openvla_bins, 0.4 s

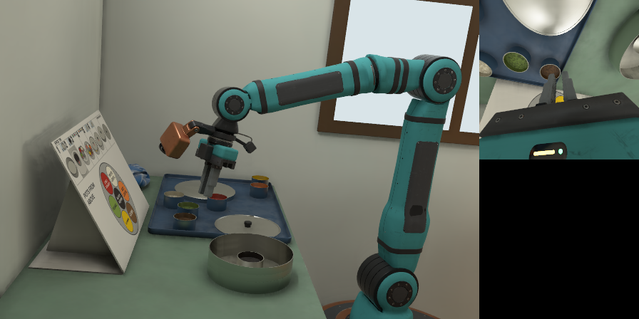R -84 78 1327, -28 96 9, 58 24 -78, 14. Camera 511, 10 -97 -24

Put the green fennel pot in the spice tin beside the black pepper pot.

102 136 176 145 139 106 31
